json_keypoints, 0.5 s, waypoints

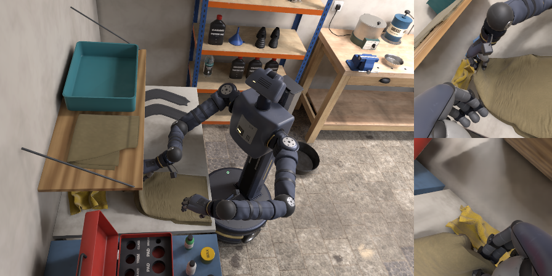R 707 -70 885, 35 -12 -93, 88 -30 37, 2, tips 16 42 122, 22 59 125, 5 59 125, -13 54 122, -27 56 109. L 613 250 1003, 4 -14 -99, -26 95 -14, 50, tips 15 -15 124, 21 -79 125, 4 -79 125, -12 -80 122, -28 -81 109. Base. Camera 1112 750 2204, -47 -49 -73, -80 58 13
{"right": {"points": [664.5, -56.1, 996.3, 697.4, -67.1, 880.9, 716.6, -73.6, 889.1], "thumb": [16.4, 42.4, 121.6], "index": [22.2, 59.2, 125.0], "middle": [4.6, 59.3, 125.1], "ring": [-12.9, 54.4, 122.3], "little": [-27.4, 55.9, 109.4]}, "left": {"points": [608.4, 266.0, 1121.8, 603.8, 282.8, 998.0, 622.1, 216.2, 1008.0], "thumb": [15.2, -14.6, 124.2], "index": [21.1, -79.2, 125.4], "middle": [3.9, -79.4, 125.4], "ring": [-12.5, -79.7, 121.7], "little": [-27.8, -81.4, 109.2]}, "base": [0.0, 0.0, 0.000]}

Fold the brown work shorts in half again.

{"right": {"points": [634.8, -39.8, 1022.0, 671.5, -52.1, 908.0, 689.0, -57.6, 916.0], "thumb": [18.8, 63.9, 110.8], "index": [20.4, 43.3, 118.6], "middle": [4.3, 51.8, 121.5], "ring": [-12.8, 53.7, 122.1], "little": [-27.4, 55.8, 109.4]}, "left": {"points": [608.1, 266.4, 1121.8, 603.6, 283.4, 998.0, 621.9, 216.5, 1008.0], "thumb": [15.4, -14.8, 124.2], "index": [21.0, -79.0, 125.4], "middle": [3.9, -79.0, 125.4], "ring": [-12.4, -79.4, 121.7], "little": [-27.7, -81.6, 109.1]}}
